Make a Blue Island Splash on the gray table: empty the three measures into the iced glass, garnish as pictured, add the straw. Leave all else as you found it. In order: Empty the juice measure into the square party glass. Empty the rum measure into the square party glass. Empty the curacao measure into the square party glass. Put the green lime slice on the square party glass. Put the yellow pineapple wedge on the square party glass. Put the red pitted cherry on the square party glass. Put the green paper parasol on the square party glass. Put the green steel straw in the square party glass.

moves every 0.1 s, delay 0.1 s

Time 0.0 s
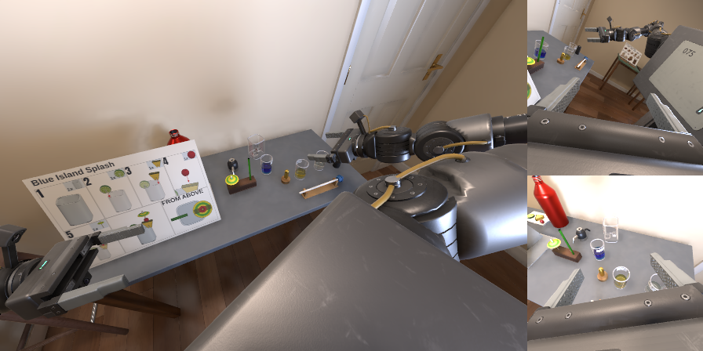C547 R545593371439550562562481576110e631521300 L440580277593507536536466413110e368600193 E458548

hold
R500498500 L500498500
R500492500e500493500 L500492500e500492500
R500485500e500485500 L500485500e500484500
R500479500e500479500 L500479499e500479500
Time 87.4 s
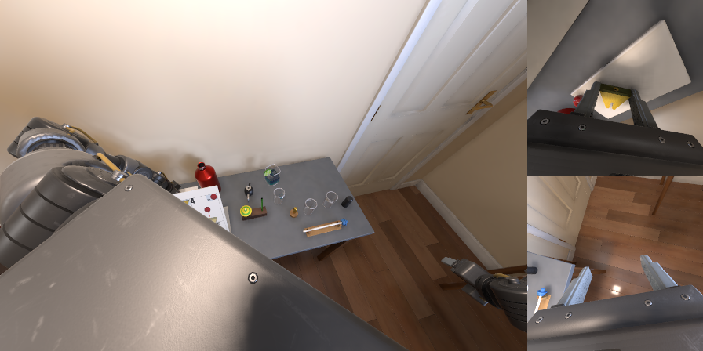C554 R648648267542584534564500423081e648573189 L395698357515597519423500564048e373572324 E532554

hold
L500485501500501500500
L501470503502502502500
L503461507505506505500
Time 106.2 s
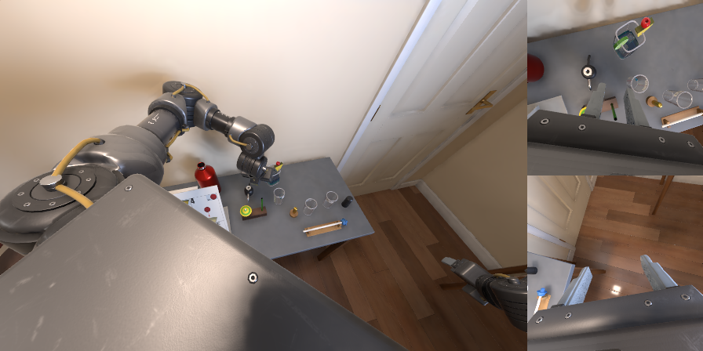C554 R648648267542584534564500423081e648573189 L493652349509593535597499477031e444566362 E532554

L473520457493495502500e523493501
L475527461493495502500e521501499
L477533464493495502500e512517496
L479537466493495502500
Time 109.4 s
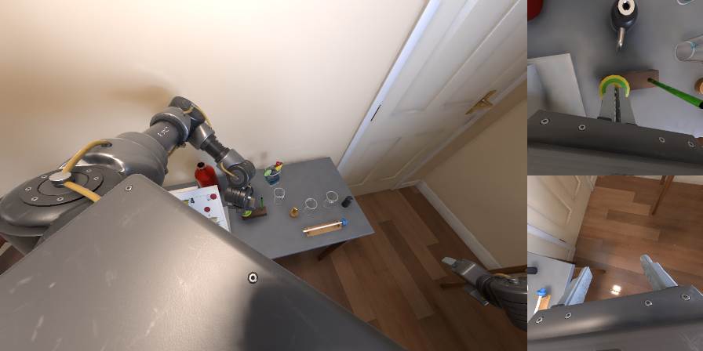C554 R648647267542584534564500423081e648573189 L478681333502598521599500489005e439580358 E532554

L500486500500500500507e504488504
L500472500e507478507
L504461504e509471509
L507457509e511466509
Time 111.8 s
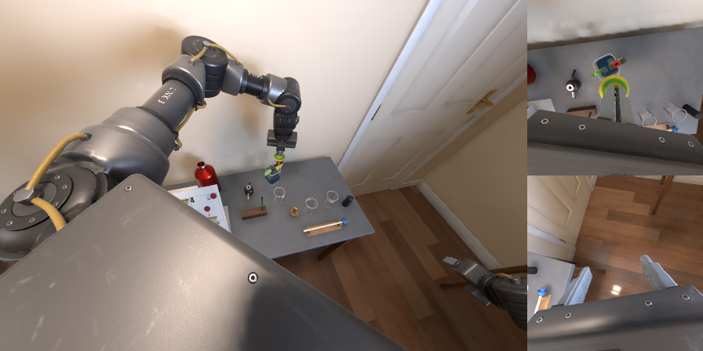C554 R648646267542584534564500423081e649573190 L516642381501598517599501489005e462546362 E532554

L501508527
L500509515
L500506505
L500502501
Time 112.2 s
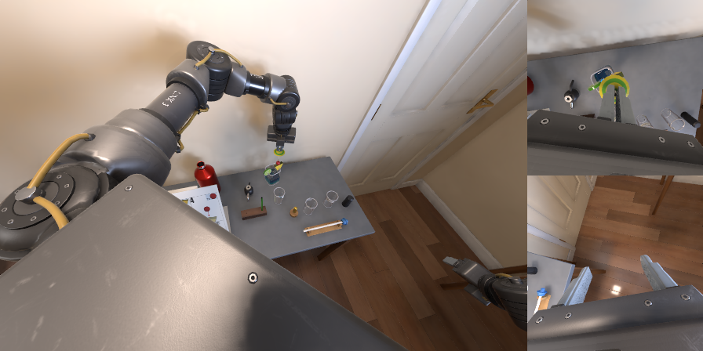C554 R648646267542584534564500423081e648572189 L516645391501599517599501488005e464549361 E532554

hold
hold
L500503500501499500500
L501506500
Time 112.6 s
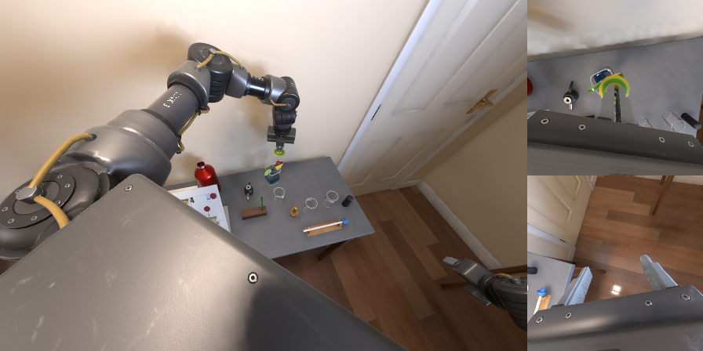C554 R648646267542584534564500423081e648572190 L516646392502598517599501488005e464549362 E532554

L501508500
L501508500
L501509499
L501509500
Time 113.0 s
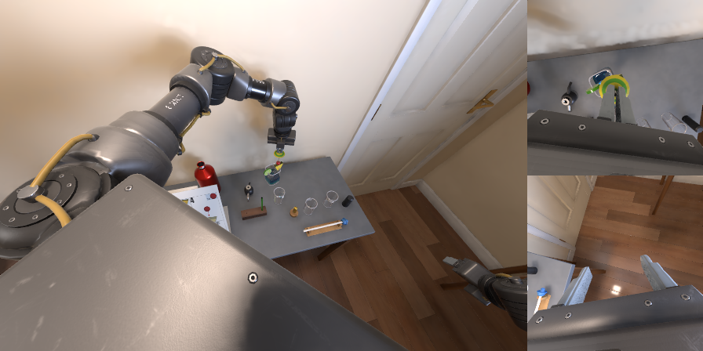C554 R648646267542584534564500423081e648572190 L517649391501598518599501489005e466552361 E532554

L501510500
L500511500
L500512500
L500510500
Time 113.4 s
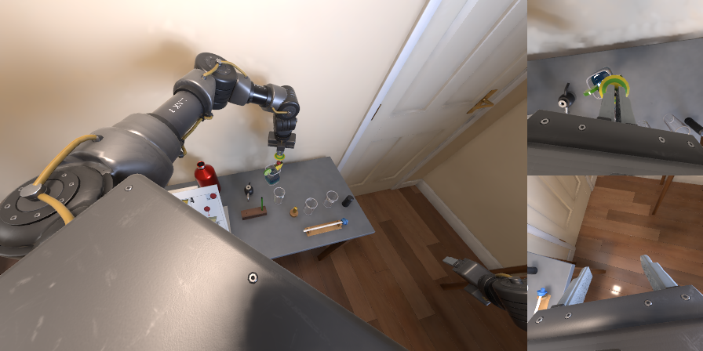C554 R648646267542584534564500423081e648572190 L517654391501598518599501488005e467555361 E532554

L500506500
hold
hold
hold
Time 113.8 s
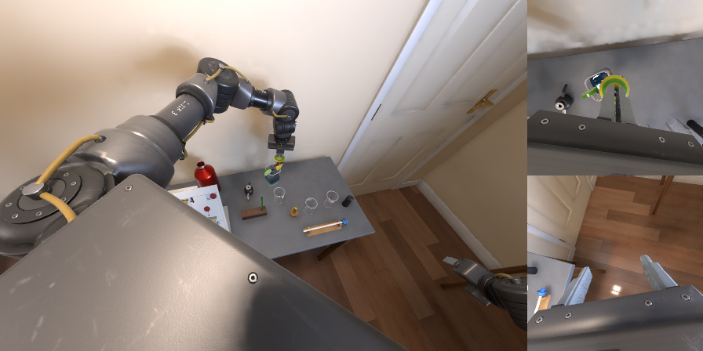C554 R648646267542584534564500423081e648572190 L517656391501598518599501489005e467556361 E532554

L499500500
L499500500500500500519
hold
hold
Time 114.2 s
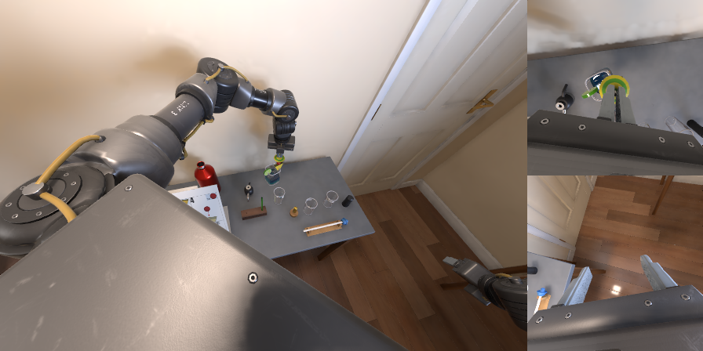C554 R648646267542584534564500423081e648572190 L517656391501598518599501488005e467556361 E532554

hold
hold
hold
hold
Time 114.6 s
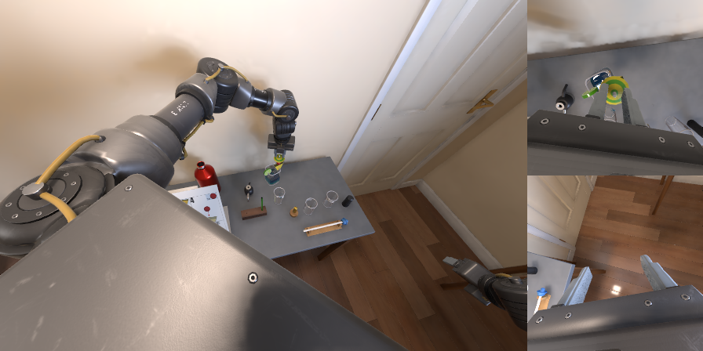C554 R648646267542584534564500423081e648572190 L517656391501598518599501488024e467556361 E532554

L500492498
L500480497
L500469495
L500462493
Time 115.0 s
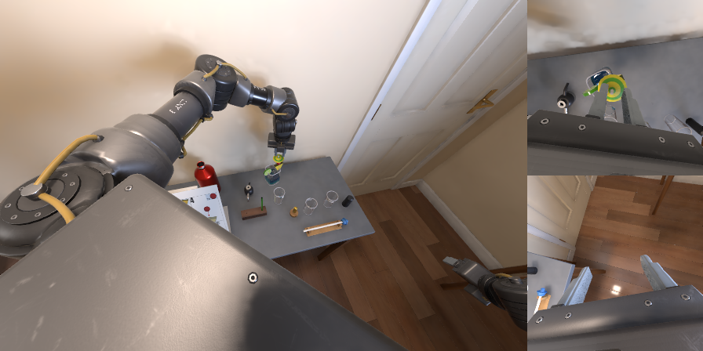C554 R648646267542584534564500423081e648572189 L517652391501598518599501488024e466554361 E532554

L499471494
L499487498
hold
hold
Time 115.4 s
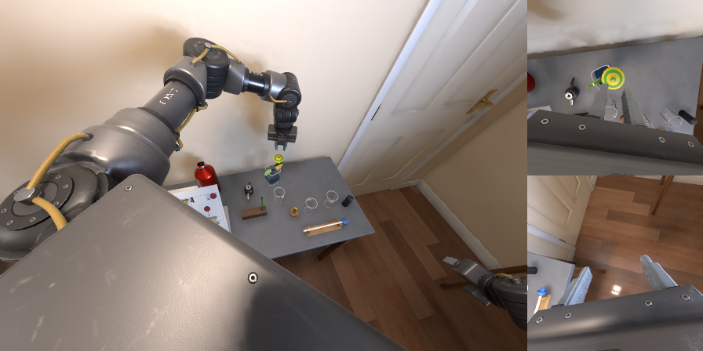C554 R648646267542584535564500423081e649573190 L517641389501598519599501488024e463547362 E532554

hold
hold
hold
L500499499
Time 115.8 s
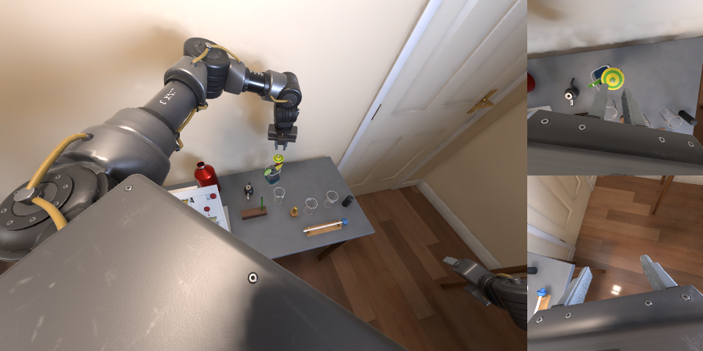C554 R648646267542584534564500423081e648572190 L517641389501598518599501488024e463547362 E532554

hold
hold
L490500493502506498511e481495503
L480500485504513496500e462492505
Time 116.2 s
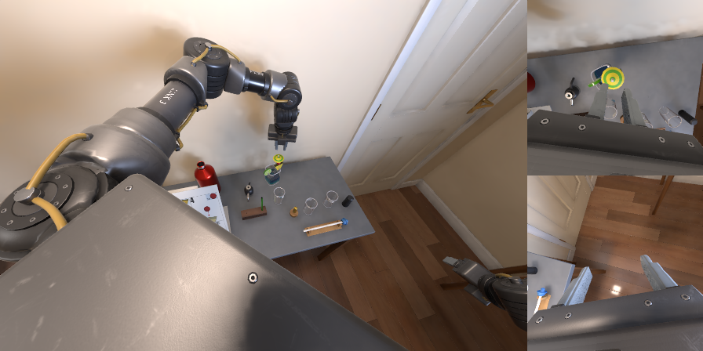C554 R648646267542584534564500423081e648572190 L517641389502598519599501488024e461546362 E532554

L471502477504517495500
L468505471504518495500
L468508468504517495500
L468508467504517496500
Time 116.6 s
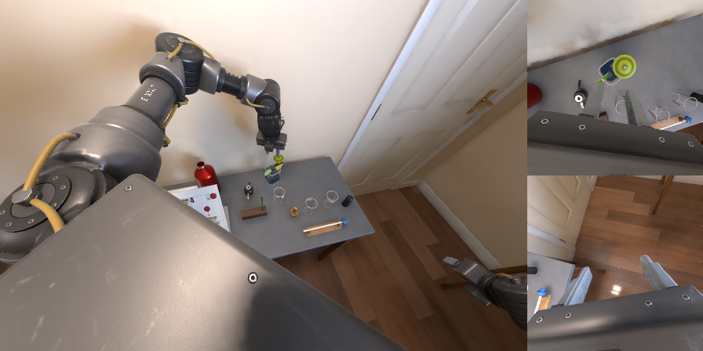C554 R648646267542584535564500423081e649572190 L507642380512597523594496467035e446545364 E532554

L466504470504517496500
L465500473504516495500
L468503472504517495500
L476508469504517496500e460510487
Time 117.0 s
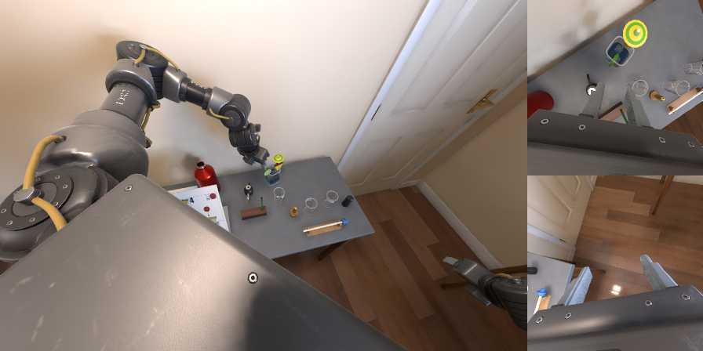C554 R648646267542584534564500423081e648572190 L492644367524594525583494445035e422548360 E532554

L486515466504517498500
L494519463504517499500
L500524460504517499500
L502526458503517499500
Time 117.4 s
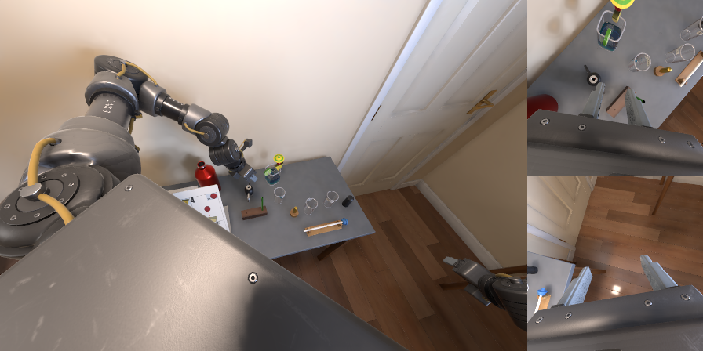C554 R648646267542584534564500423081e649573190 L486649353533591523566495425035e411555356 E532554

L502527457503518500500
L503526459503517500500
L503517474502510500500
L502507490501504500500
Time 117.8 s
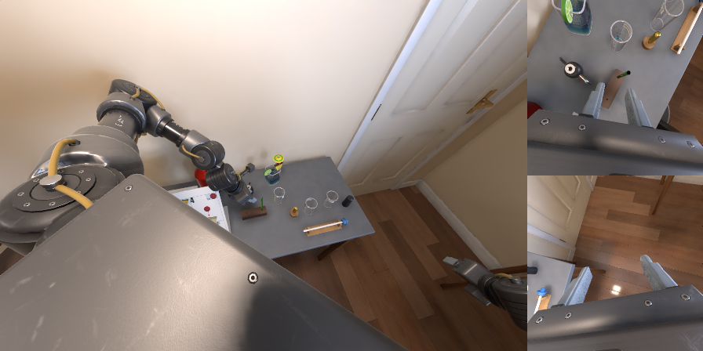C554 R648646267542584534564500423081e649572190 L487660335539590519546499411035e410568354 E532554

hold
hold
hold
hold
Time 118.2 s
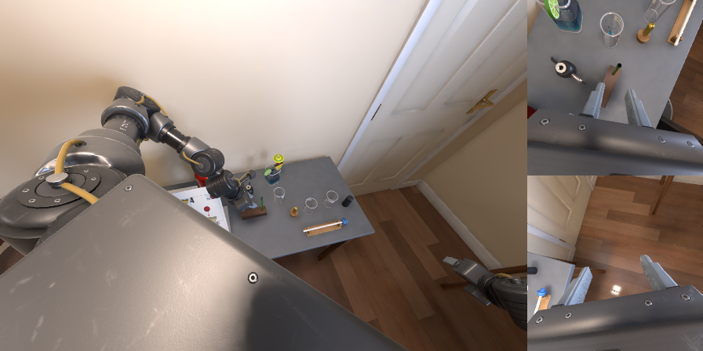C554 R648646267542584534564500423081e648572190 L487662333539590518542500409035e410570354 E532554

hold
L500500501
hold
hold
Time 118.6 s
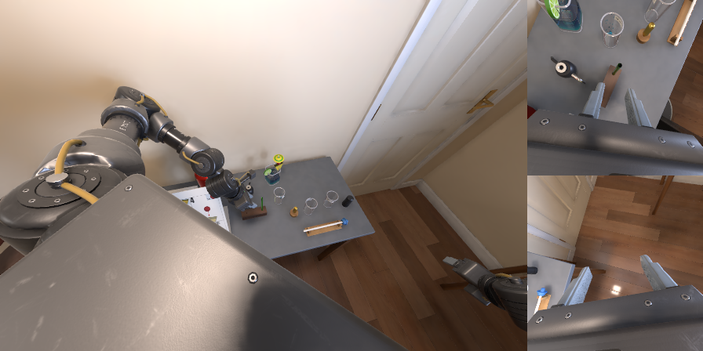C554 R648646267542584534564500423081e648572190 L487662333539590518542500409035e410570353 E532554

hold
L509509504500500499497
L519517509
L520515509e522508506
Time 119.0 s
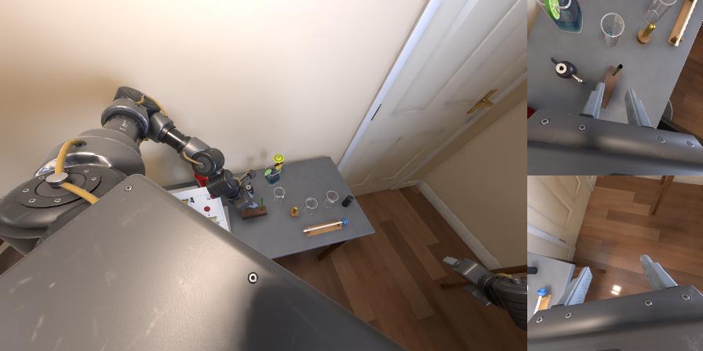C554 R648646267542584534564500423081e649573190 L490665334540590518542500409033e414573354 E532554

L516508508500500500497e519503505
L513505506e515502504
L511504504501500500497e512502504
L506502503
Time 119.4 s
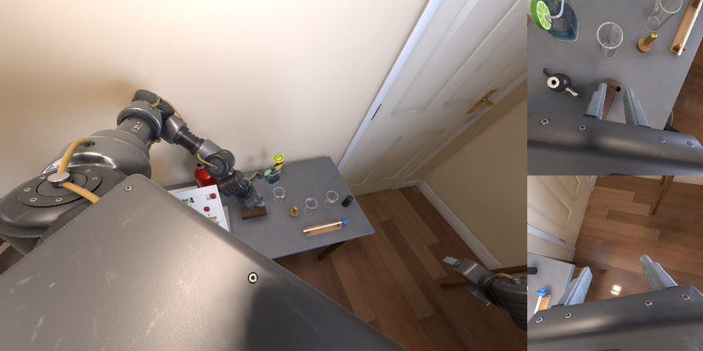C554 R648646267542584534564500423081e648572190 L497668337540590518542500409026e420574356 E532554

L502500501500500500497
hold
L500500500500500500497
hold
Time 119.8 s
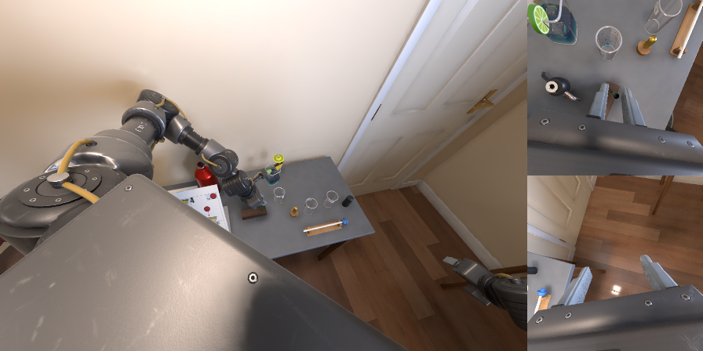C554 R648646267542584534564500423081e648572190 L498669338540590519542500409023e421574356 E532554

L500500500500500500497
hold
L500500500500500500497
hold
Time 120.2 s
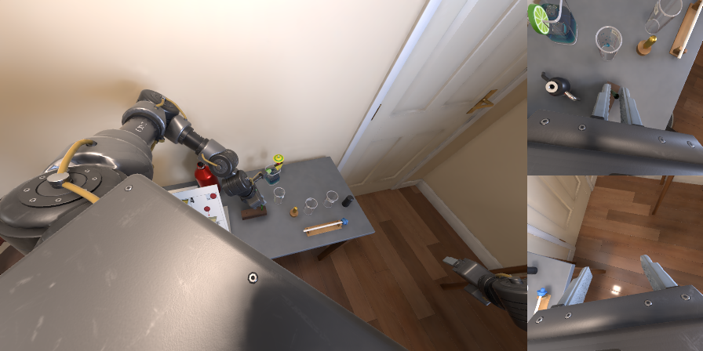C554 R648646267542584534564500423081e648572190 L498669338540590519542500409017e422574356 E532554

L500500499500500500497
hold
L500500500500500500497
hold
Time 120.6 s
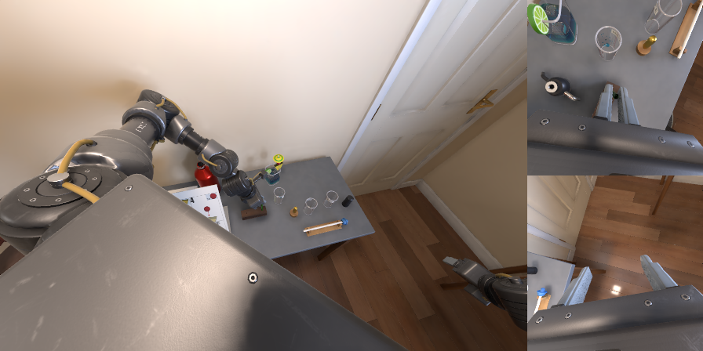C554 R648646267542584534564500423081e648572190 L498669338540590519542500409011e422574356 E532554

hold
hold
hold
hold
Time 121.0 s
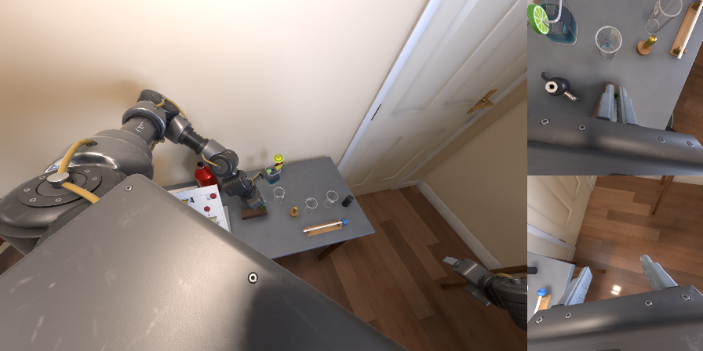C554 R648646267542584534564500423081e648572190 L498669338540590519542500409007e422574356 E532554

L499487500
L499474500
L500466501
L501465502501502500500
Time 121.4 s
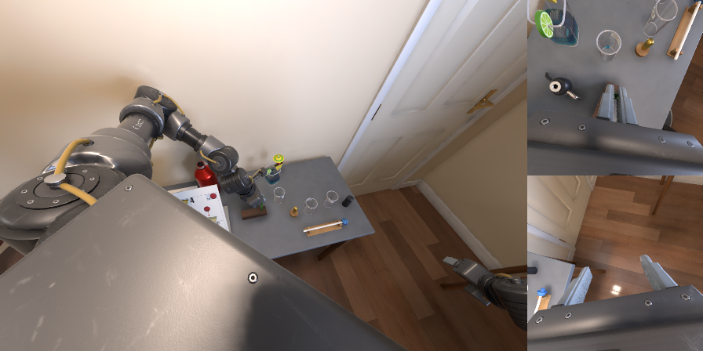C554 R648646267542584534564500423081e648573190 L498662338540590519542500409007e421568358 E532554

L503459511502507500500e499463506
L505455521504511500500e494460503
L506456531505514500500e487463499
L507464538506515501500e487472497
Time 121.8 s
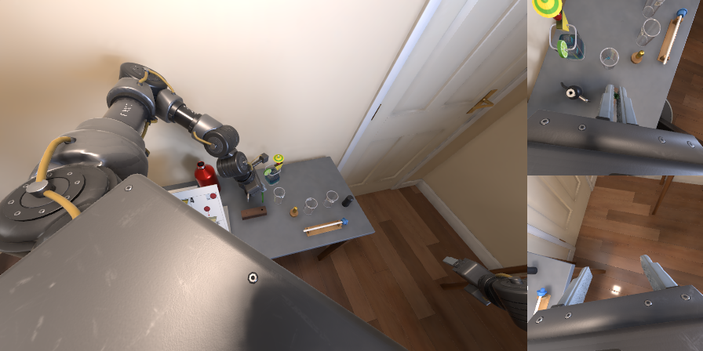C554 R648646267542584534564500423081e648572190 L499647343542589518534503406007e419556359 E532554

L509477547506516501500e490481497
L511490552506515500500e495490498
L511498555506514500500
L510499552505513500500
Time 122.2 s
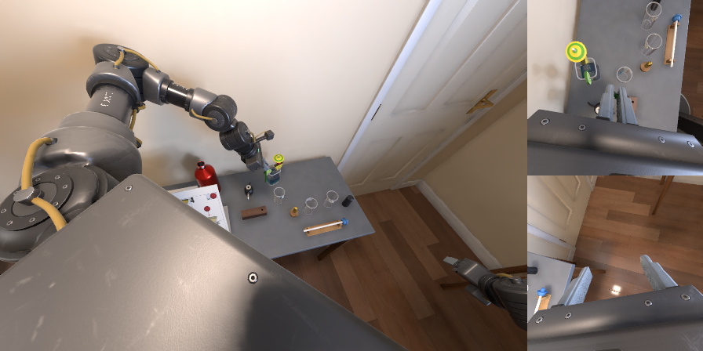C554 R648646267542584534564500423081e649572190 L502636361545588516513511401007e415548359 E532554

L506499532503509500500
L502499511
hold
L500499499501499499500
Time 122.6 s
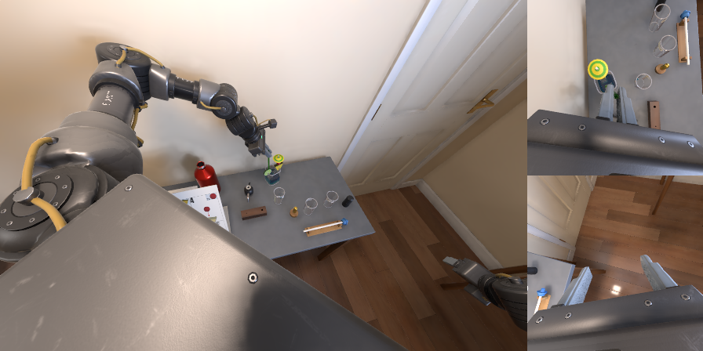C554 R648646267542584534564500423081e648572189 L505636375547587513499516401007e417548358 E532554

hold
hold
hold
hold
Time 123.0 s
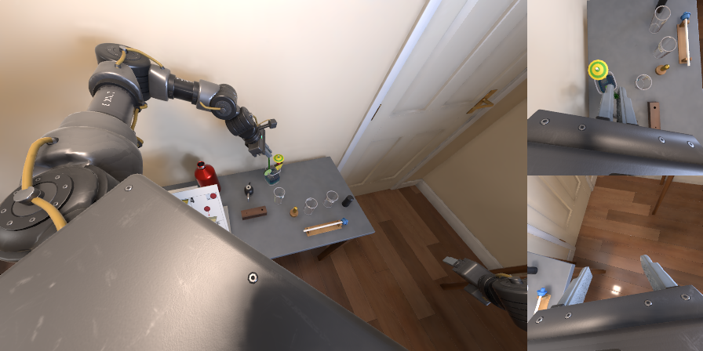C554 R648646267542584534564500423081e648573190 L505636375547587515500516401007e417548359 E532554

L505511498501500500500
L511522497503500500500
L510529497505500500500
L506528498507500499500
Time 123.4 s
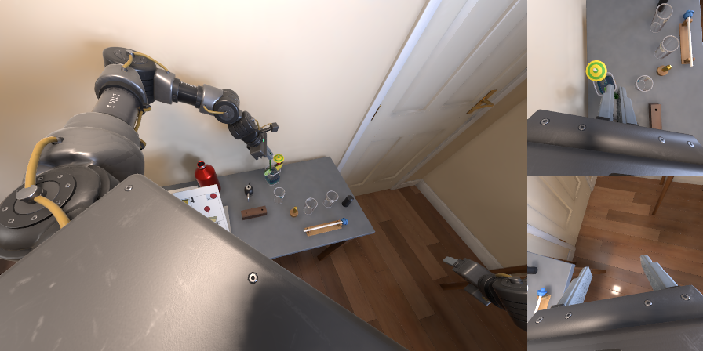C554 R648646267542584534564500423081e649573190 L507641375547587516500518402007e420551360 E532554

L502528498508500498500
L501525499508500498500e503518499
L500522499507500498500
L501518499507500498500
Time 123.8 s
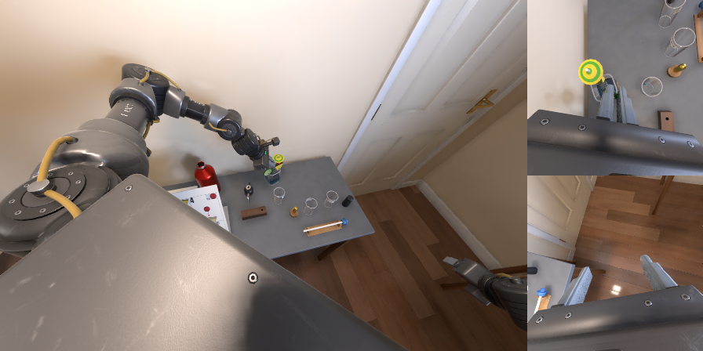C554 R648646267542584534564500423081e648572190 L509652374549584525501528404007e422559359 E532554

L501517500506500498500
L501516500505500499500
L500514501505500499500
L498514502504500499500
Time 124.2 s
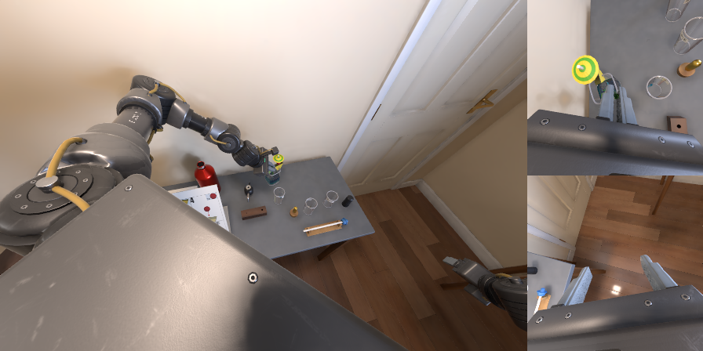C554 R648646267542584534564500423081e648573190 L509660374550580533501537407007e423568358 E532554

L498514503504500499500
L498514502504500499500
L498515502504500499500
L498513502503500499500
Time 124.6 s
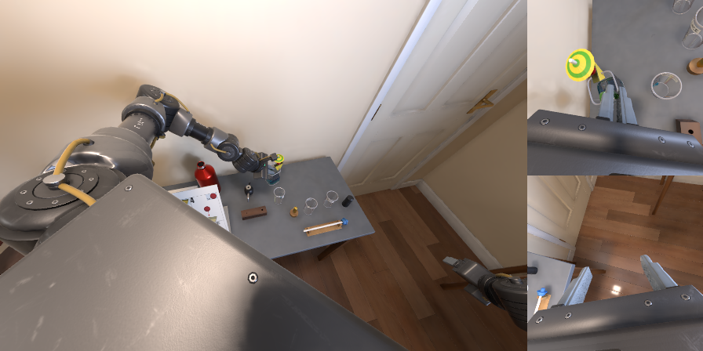C554 R648646267542584534564500423081e648573190 L509666375551578537502542409007e423572357 E532554

L499509501502500499500
hold
hold
hold
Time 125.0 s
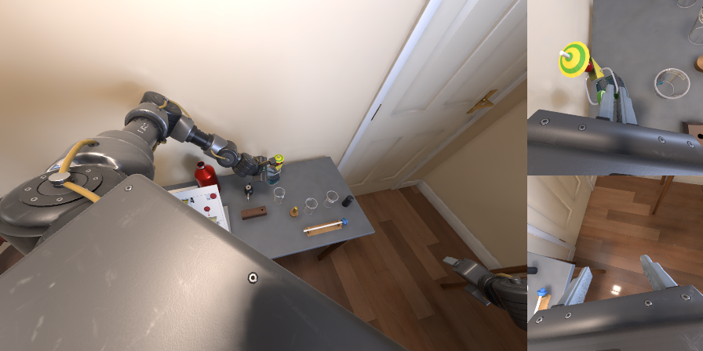C554 R648646267542584534564500423081e648573190 L508670376552576539502545411007e423575356 E532554

L499500500500500500518
hold
hold
hold
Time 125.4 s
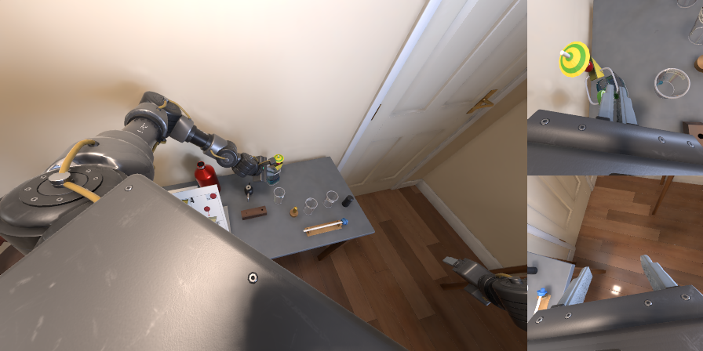C554 R648646267542584534564500423081e648573190 L508670376552576539502545411007e423575356 E532554

L500499500
hold
hold
L496491497
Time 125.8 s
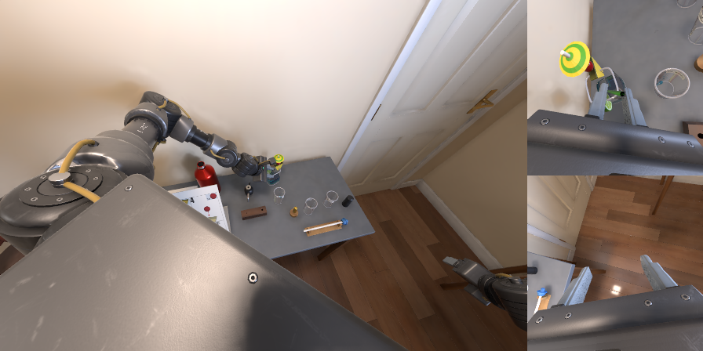C554 R648646267542584534564500423081e648573190 L508670376552576539502545411025e423575356 E532554

L489478492500500500505
L485466488498499500500
L484459485496497499518e476471499
L488458486493494498500e481469500
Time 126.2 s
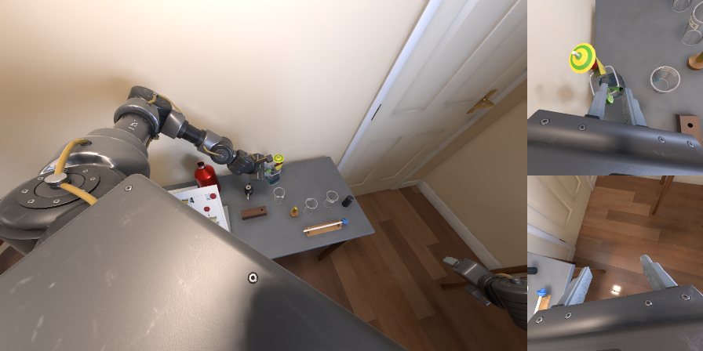C554 R648646267542584534564500423081e648573189 L504661373552576539503544410030e416570356 E532554

L493462487489491497512
L497466489486490497500
L499469490485489496512
L500471490485489496500
